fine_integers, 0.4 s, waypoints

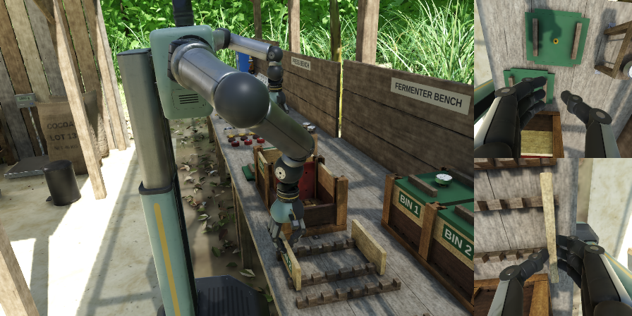R 291 -362 87, -6 0 -100, -99 -11 6, 8, tips 0 -14 144, 23 12 146, 0 11 147, -23 11 146. L 405 432 219, 0 1 -100, 99 10 0, 24, tips 0 22 145, 23 -20 147, 0 -20 147, -23 -20 147. Base. Camera 152 -1165 690, 2 93 -38, 99 -6 -8
29132,-36218,8682,23111,-20722,-693,763,0,-1394,14397,2303,1171,14608,0,1139,14663,-2303,1134,14623,40461,43210,21874,-21005,-23303,-121,2396,0,2181,14489,2303,-1983,14673,0,-1985,14674,-2303,-1986,14676,0,0,0

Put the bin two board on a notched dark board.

29387,-36024,13973,23113,-20734,-680,0,0,1470,12733,2303,-388,13933,0,-658,13863,-2303,-462,13925,40478,43221,21865,-21007,-23308,-119,2354,0,2172,14494,2303,-2059,14675,0,-2060,14676,-2303,-2062,14678,9,-6,-1
